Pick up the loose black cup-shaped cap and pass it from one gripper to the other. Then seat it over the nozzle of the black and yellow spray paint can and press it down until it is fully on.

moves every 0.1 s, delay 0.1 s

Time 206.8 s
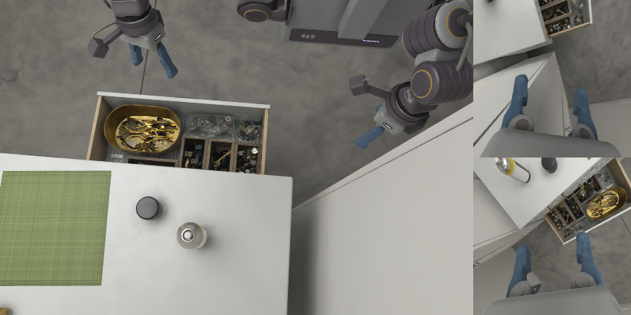C576 R459653334509595469413522544072e505604376 L564655304484599498558511581072e612611350

hold
B499497500
B497488499
B493476497
B490464495
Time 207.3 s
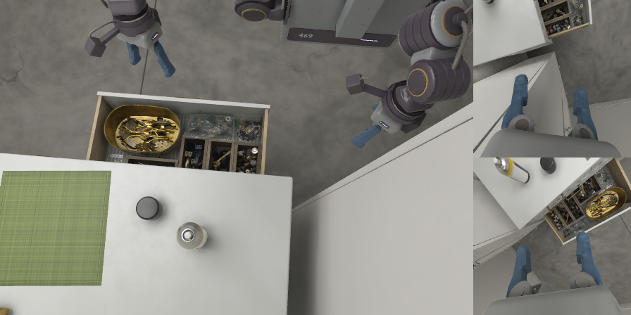C576 R456653335509595469413522544072e503604377 L562655305484599498558511581072e610611350

B487454494
B485445493
B483439493
B482436492
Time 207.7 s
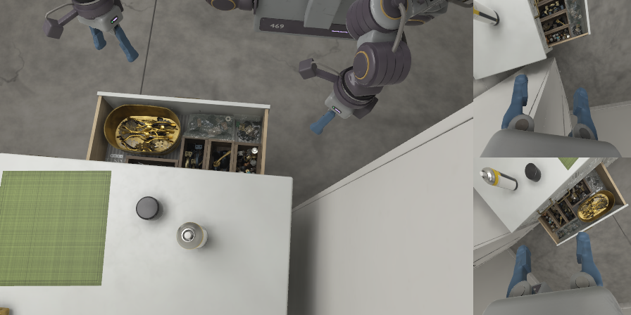C576 R432653346508595469414522546072e479604387 L537655314484599498560511579072e585611358

B481435492
B481436492
B483440493
B485446493
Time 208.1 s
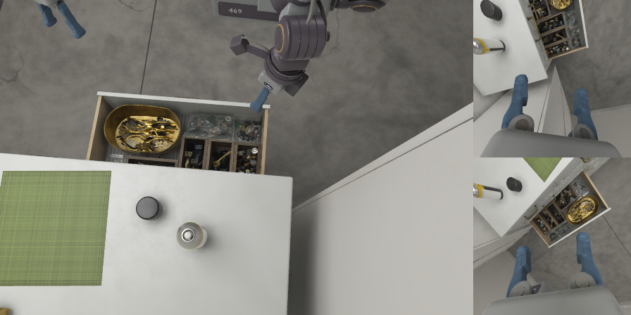C576 R405653360507595469415522548072e453604399 L509655325484599499561511578072e558611368

B487454494
B490463495
B493475497
B496487499
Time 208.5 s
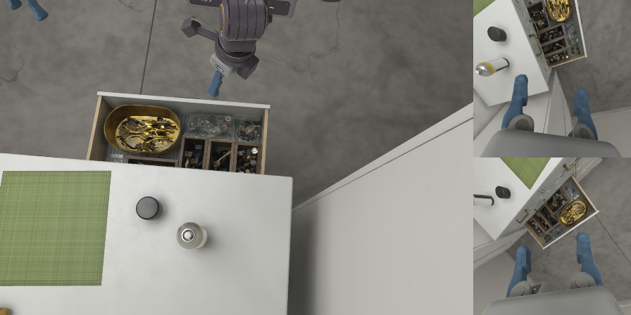C576 R389653367507595469416522549072e440604406 L493655331484599499563511577072e545611373

hold
hold
hold
hold
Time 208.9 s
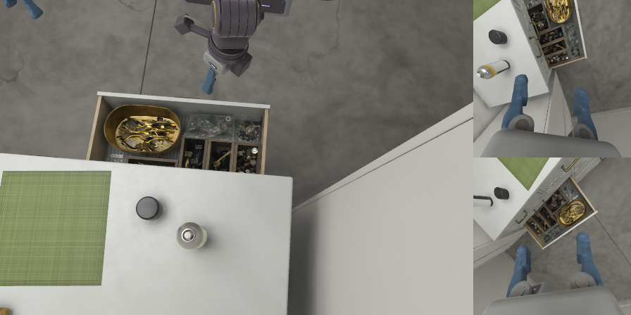C576 R388653368507595469416522549072e437604407 L492655331484599499563511577072e541611374

hold
R503503495500508497500 L499501499500499500500
R506507490501517494500 L499503497500497501500
R510513482501530490500 L498505495500495501500
R513517477502539487500 L498505494500494502500
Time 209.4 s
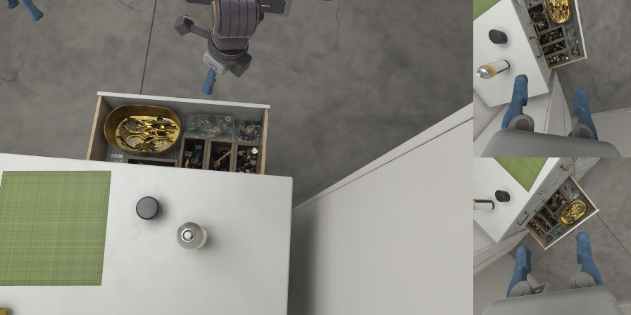C576 R389654366507595469423525558072e438604406 L491656331484599498561511578072e542611373

R515520473502547484500 L497506493500493502500
R517521470502551482500e512504483 L497507493500493502500
R518522469502553481500e512505482 L496508491500492502500
R518522468503553481500e512507478 L495509491500491503500
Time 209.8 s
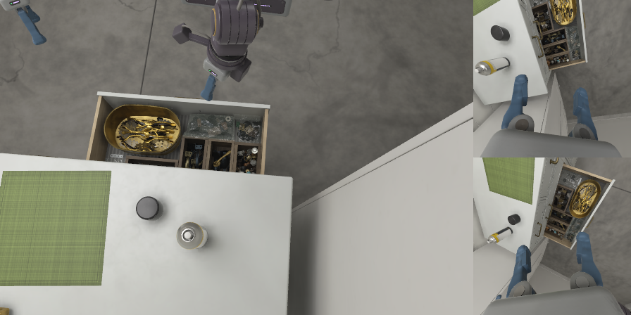C576 R394661357508594467469534589072e442605401 L490658329482598497554512583072e542613370

R518523468503553481500e510507479 L495510489500489503500e506505490
R518523468503553480500e509507482 L495511489500489504500e507505490
R518523469502554480500 L495512487500488504500
R518523469502554479500 L494513487500487505500
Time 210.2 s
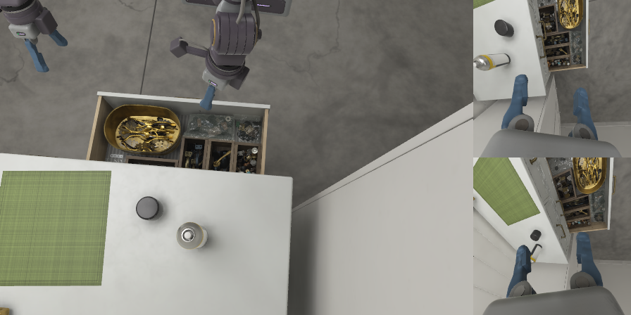C576 R400669346508594466535530589072e445607394 L489661325479598495543514589072e544615367

R518522468502553479500 L494513486501486505500
R518522468502553479500 L493514485501486505500
R517522468502553479500 L493514485501485505500
R518522468503553479500 L493514485501485505500
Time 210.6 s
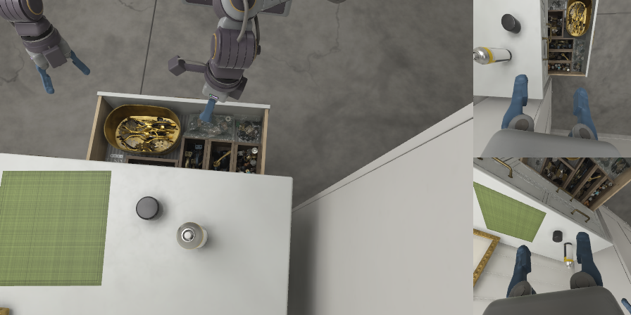C576 R406677335508593463586513550072e445609391 L486666320475597493528514595072e545619362

R518523468502553478500 L493514485501485505500
R518522468502553478500 L493514484501485505500
R518522468502553477500 L493514484501486506500
R518522468502552477500 L493515485501486506500
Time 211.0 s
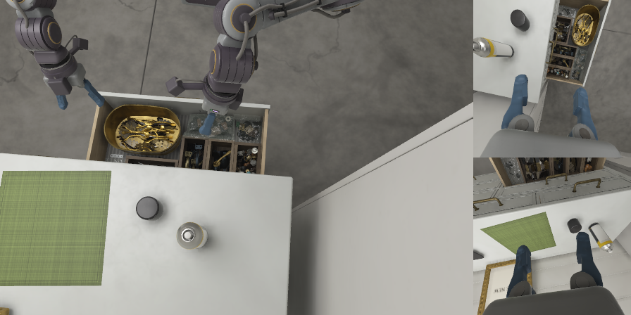C576 R412685324508592462599488490072e444611387 L484671315471595489510514599072e545623358

R518522468502552477500 L493514485502486506500
R518522468502552477500 L493514485502486506500
R518522468502552476500 L494514485502486506500
R518522468502552476500 L494514485502486506500
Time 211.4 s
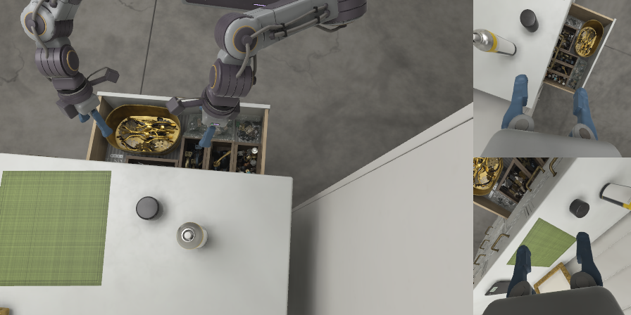C576 R418692314508591460569466436072e440615382 L481676310467593486492512599072e545627354

R518522468502552476500 L494513486502486506500
R517522468503552476500 L494513486502487506500
R518522467502552475500 L494512487502488505500
R518522467502552475500 L495511488502489505500
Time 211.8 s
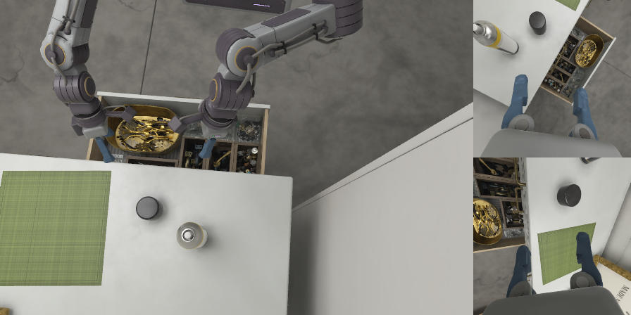C576 R424700303508590458509457410072e436620375 L479680305463591483476508597072e545632351

R518522467502551475500 L495509490502491504500
R517522468502551474500 L496509491502492504500
R517522468502551474500 L496508491501492504500
R517522468502551474500 L496508492501493504500
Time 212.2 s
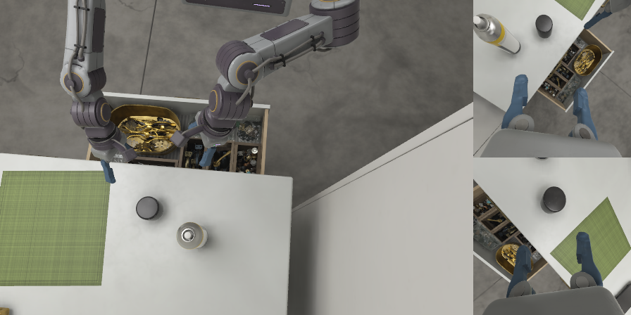C576 R429707293508589456453465419072e433626370 L478683302461590482466504594072e544634349

R517521470502548475500 L497506493501494503500
R515519473502544477500 L498505494501495503500
R511515478502535481500 L498504496501496502500
R508511483501527486500 L498503497501497502500
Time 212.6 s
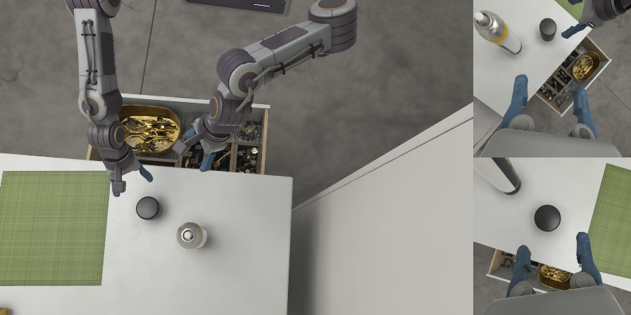C576 R435714283509588454410488459072e431637364 L477686300459589480459501591072e544636348

R505506490500516492500 L499502498
R502503495
L500501499500499500500
hold
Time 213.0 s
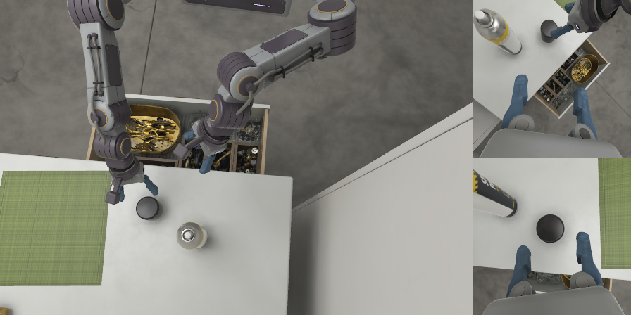C576 R437717279509588453402500482072e431642361 L476686299458588480457500590072e544637347

L500500500
hold
R501504497
R503513493
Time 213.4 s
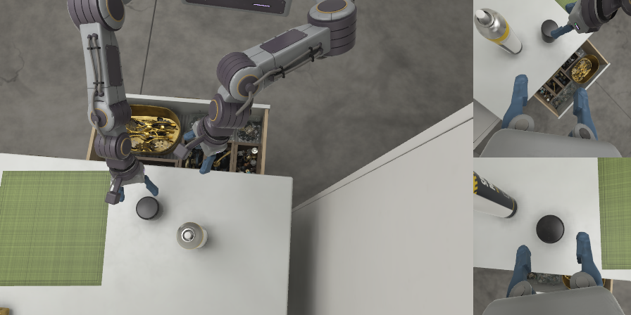C576 R437718278508588453402500482072e431642361 L476686299458588479456500590072e544637347

R506524488
R508532484
R507534482
R505531484
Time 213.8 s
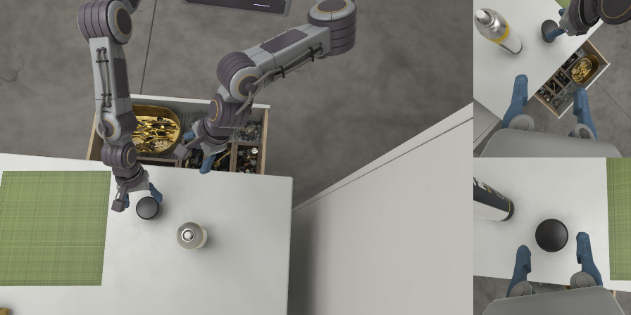C576 R438725275509588453402500482072e433649358 L476686299458588479456500590072e544637347

R503523488
R501514493
R501507496500500500460
R500503498500500500460
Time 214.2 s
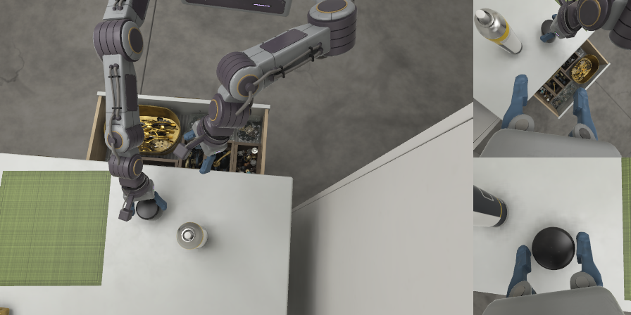C576 R440733271509588453402500482072e436661355 L476686299458588479456500590072e544637347

R500502498500500500460
hold
R500501500500500500460
R500500500500500500490
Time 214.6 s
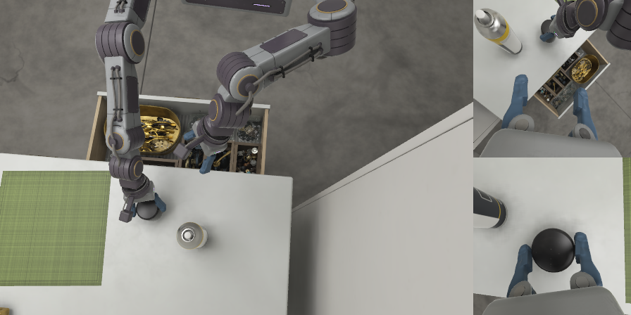C576 R440733270509588453402500482064e436663355 L476686299458588479456500590072e544637347

R500498500500500500490 L499501499499500502500
R500493500500500500490 L497502496497500505500
R500486500500500500490 L494504493495500510500
R501479500500500500490 L492505489493500515500
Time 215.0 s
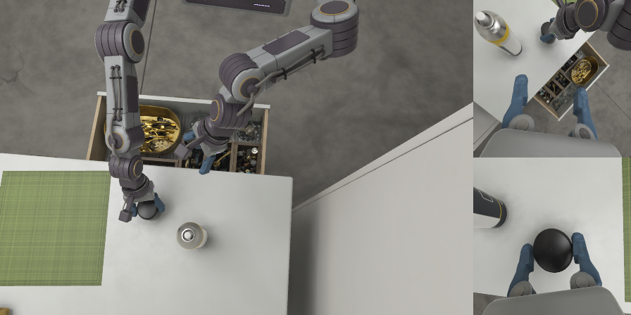C576 R440731270509588453402500482058e436662355 L475687298454586477456500590072e547639346

R502474501500499500490 L491506488491500519500
R503469501500499500490 L490506487490500521500
R505466501500497500490 L489506486489500522500
R507464501500494500500 L489506486489500522500
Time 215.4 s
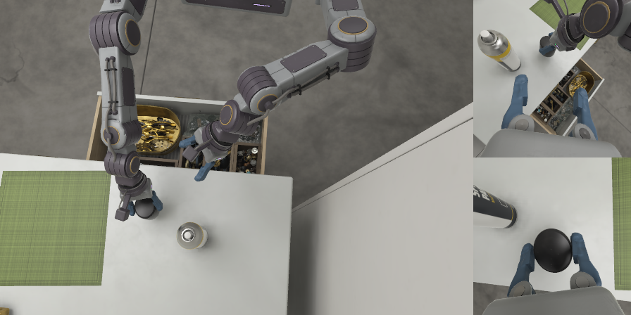C576 R440723270509588453402500481056e436656356 L472689294439573470456500590072e554644343

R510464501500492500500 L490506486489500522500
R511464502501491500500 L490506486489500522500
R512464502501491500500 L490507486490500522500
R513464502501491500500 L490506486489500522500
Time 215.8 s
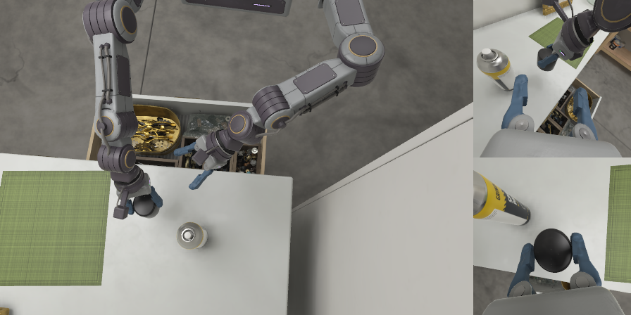C576 R444710271513588454404500472056e436647358 L468691289422549462456500590072e563658340

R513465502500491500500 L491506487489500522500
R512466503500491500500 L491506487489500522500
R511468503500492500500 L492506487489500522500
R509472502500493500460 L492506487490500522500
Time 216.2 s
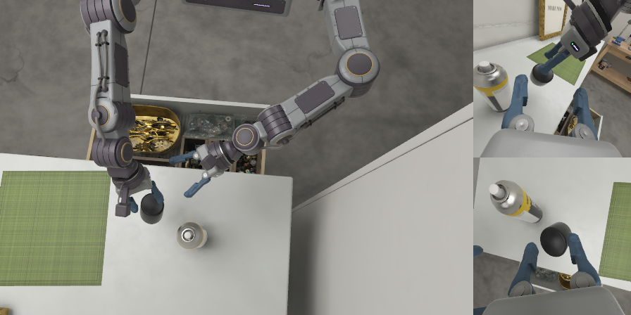C576 R448699272517588456407500463047e437643360 L465693285413527458456500590072e564667340

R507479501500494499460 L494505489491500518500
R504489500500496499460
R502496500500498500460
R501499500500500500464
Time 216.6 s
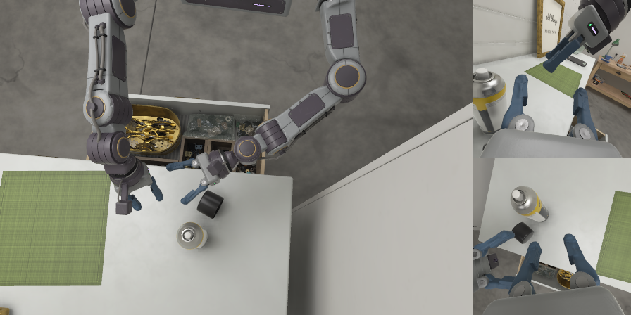C576 R450693272521588457410500457028e437641360 L463695282410507457457500590072e561678340

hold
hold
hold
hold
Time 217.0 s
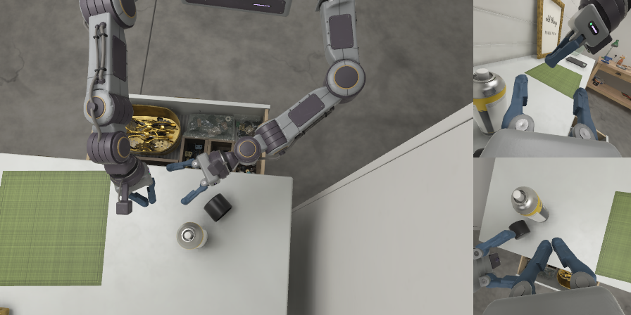C576 R450693272520588457410500457000e437641361 L463695282410506457457500590072e561679340

R506507503499497499540 L510498504497500497500
R513514506497495498540 L522496508493500494500
R523524510494492496540 L539493513488500489500
R530530514492489494540 L551491517484500486500
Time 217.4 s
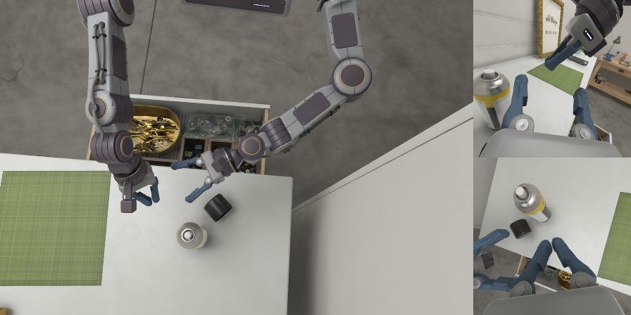C576 R452695273523587456411500454005e437640361 L467694283410508456456506590072e565677341

R537537517490487492540 L561489520481501483500
R540540519489486492540 L567488522479501482500
R540540519489486492540 L566488522480502481500
R536536518490487493538 L560489521481502483500
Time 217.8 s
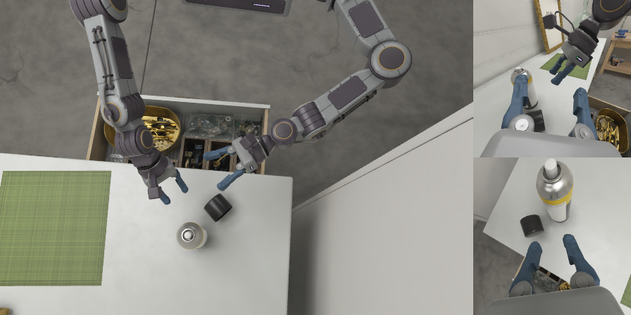C576 R466709279538578450420501440044e433640362 L491690291413516453461537584072e588667349

R528529514492490494500 L548491517485502486500
R521521510494493495500 L535493513489502489500
R512513506496496497500 L521496507
L510498503497501497500
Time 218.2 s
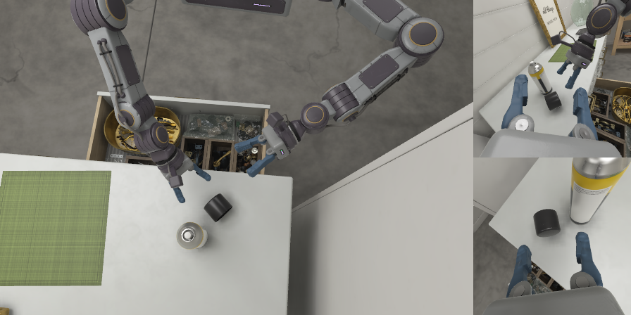C576 R474717283547572448426500433072e432643360 L504687295415520452468553579072e598663356

hold
hold
hold
R505506496
R511514491
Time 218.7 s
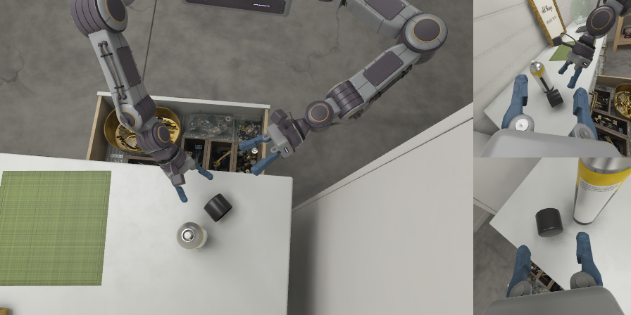C576 R475718283548571448427500432072e432645360 L505687296415521452470555578072e600663358

R519524485500499500500
R524530481 L500500500
R526532480
R524531481500500500500
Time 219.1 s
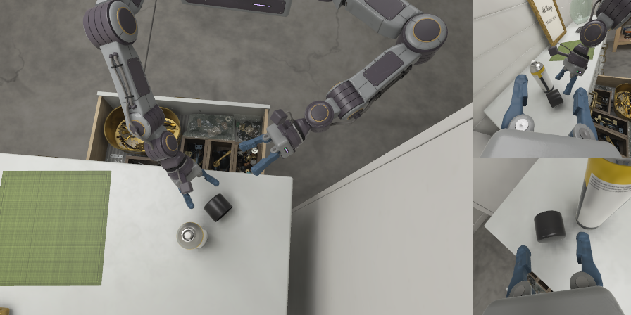C576 R481726278549571449427500431072e438657356 L505687296415521452470555578072e600663358

R520526483
R515521486
R510513491
R505507495499500500460
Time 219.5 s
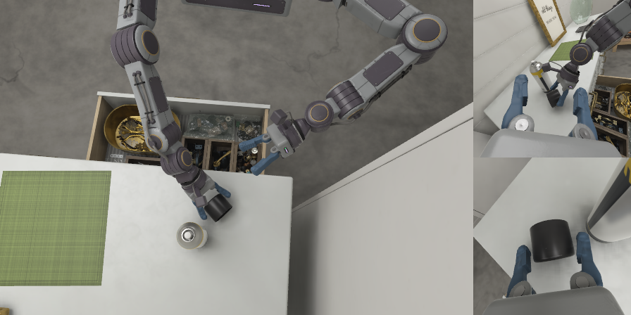C576 R487734273549571449427501431072e444667354 L505687296415521452470555578072e600663358

R502503497499500500460
R501502498500500500460
hold
R501502500500500500490
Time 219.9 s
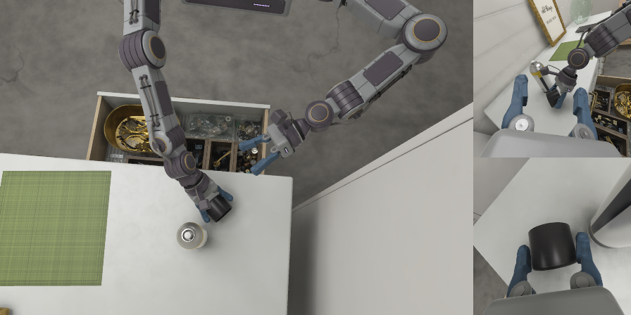C576 R488735272549571449427500431068e446671355 L505687296415521452470555578072e600663358

R501501500499500500490
R501499500499500500490 L500500500500500499500
R501491500500500500490 L501502499498500497500
R502479501501500500490 L501503498495501494500
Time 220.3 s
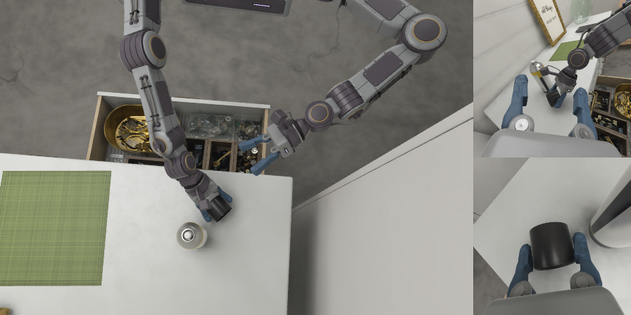C576 R488736272548571449427500431063e446671355 L505687296415521452470555578072e600663358

R503466503503500500490 L501506496491502491500
R504458506506500499500 L501508495488502488500
R507457511511500498500 L502509494486503486500
R509459514516499498500 L502509494485503485500
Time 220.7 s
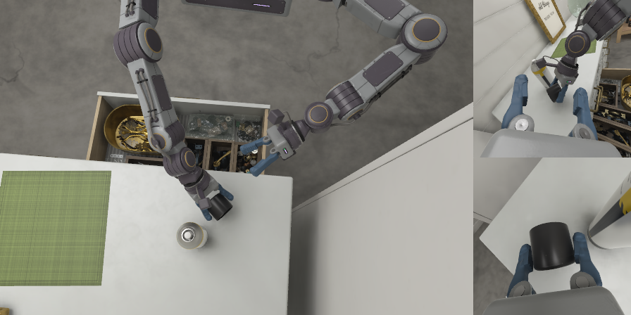C576 R489725273549572451427503432061e445660355 L505689294416525451478566572072e599661357

R511461517520499498490 L502509494485504485500
R512462518522499498490 L502510494485504485500e495498496
R511464518522500499490 L502510494486504485500e497500497
R511467517520500499500 L502509495487504486500e496497497
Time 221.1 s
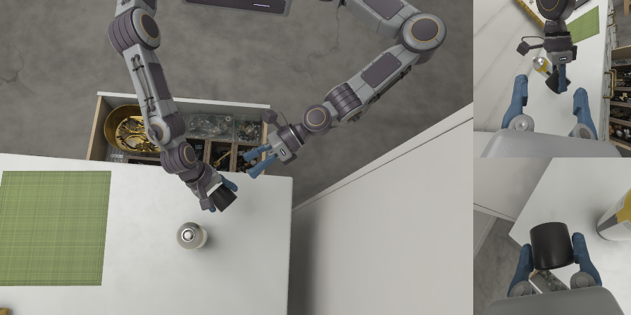C576 R493711278551580468428520434059e448654356 L506693292419531450494580559072e597660356

R509472515517500500500 L501507496489503488500e496496497
R507479511513500500500 L501506497492503491500e497496498
R504487507 L500503498495502494500e499499499
hold
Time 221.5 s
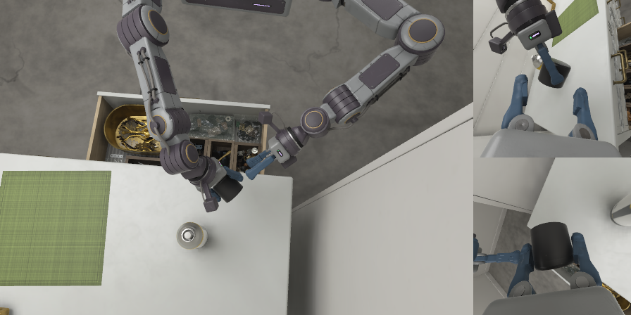C576 R496703282551584482428531438059e451654356 L506695291421535449506587550072e596659355

L500501500500500499500
L500500500
hold
hold
L493503495
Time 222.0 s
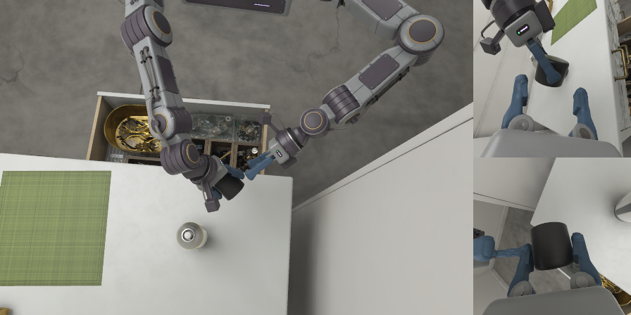C576 R496702283551585485428533439059e453655356 L507695291422536449509587548072e596659355

L486506489
L478510483500499501500
L474512480
L475512482
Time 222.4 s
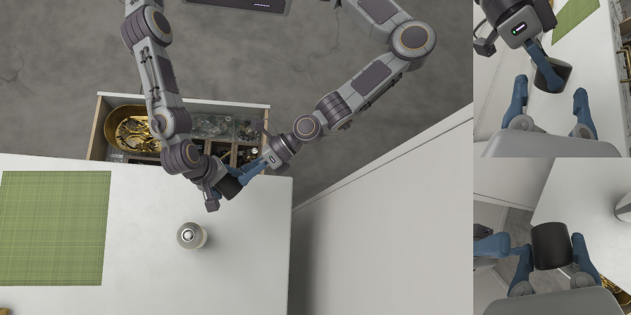C576 R496702283551585485428532439059e453655356 L502697287422536449508587548072e592660352

L479510485
L486506490
L493504495499500500460
L497502498499500500460
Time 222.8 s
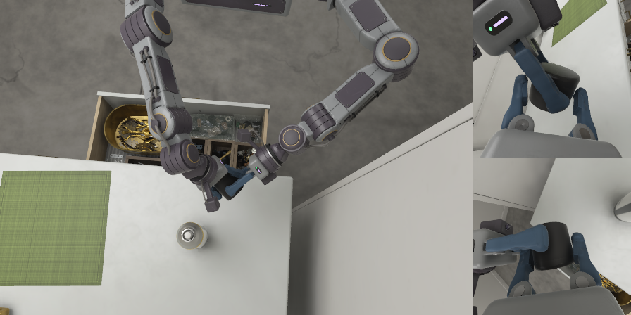C576 R496702283551585485428532439059e453655356 L495700282422535449508587548072e584662346

L499501499500500500460
L499501499
L499500499500500500460
L500500499500500500490
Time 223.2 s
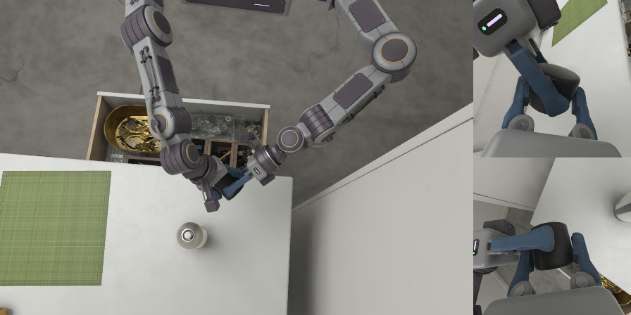C576 R496702283551585485428533439059e453655356 L494701282422535449508587548065e583662346

L500500500500500500490
L499500500500500500490
R501500501500500500514
hold
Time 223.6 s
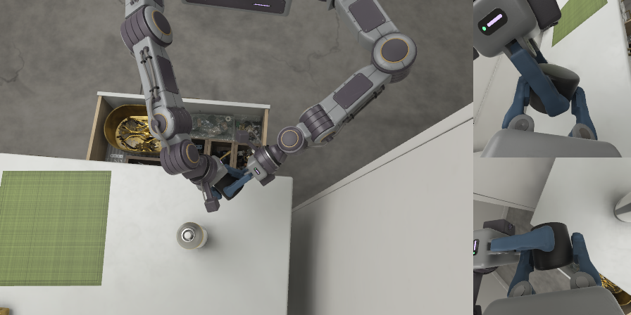C576 R496702283551585484428532439059e452655356 L494701282422535449508587548062e583662346

L500500499500500500490
R500501500 L500500499500499500490
R499499500 L500500500500500500490
R493490502 L500500500500500500490
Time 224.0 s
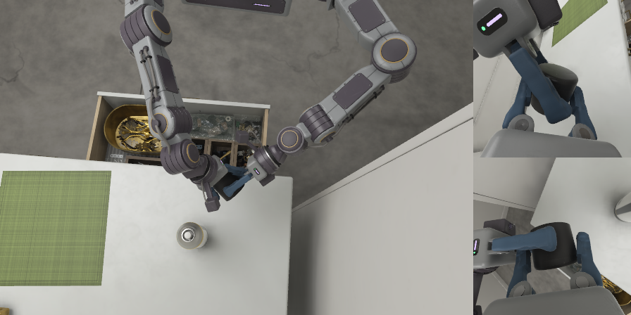C576 R496702283551585484428532439072e452654356 L494701282422535449508587548057e583662346

R486479506 L500499499500499500500
R478472518 L498498497502497502500
R472472532 L496496495504495506500
R470478549 L493494492506493510500
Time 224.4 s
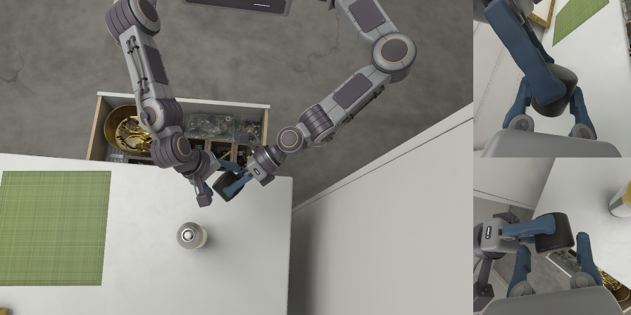C576 R490694288551585484427532439072e443642360 L494700281422534447505587550056e583662346

R470485560 L491491489508490513500
R472490565501499500500 L490489487509489516500
R474493564 L490488486510488517500
R478495555 L489489486510489518500
